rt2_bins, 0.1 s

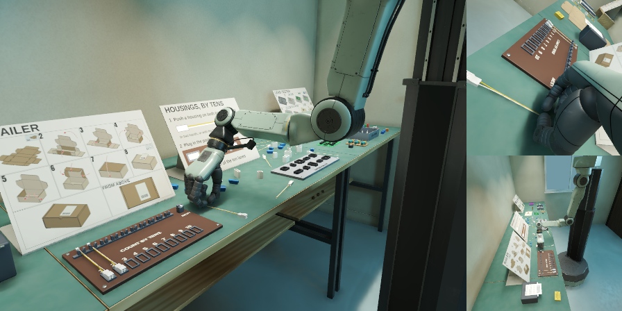R 447 -191 785, 1 2 -100, 72 69 2, 0, tips 22 43 129, 25 70 131, 8 53 90, -13 48 80. Base. Camera 427 632 1157, -7 -96 -26, -100 8 -2

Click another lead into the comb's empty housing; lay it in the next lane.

0 128 128 125 128 128 128 255 128 128 128 128 128 128 128 128 128 128 128 128 128 128 128
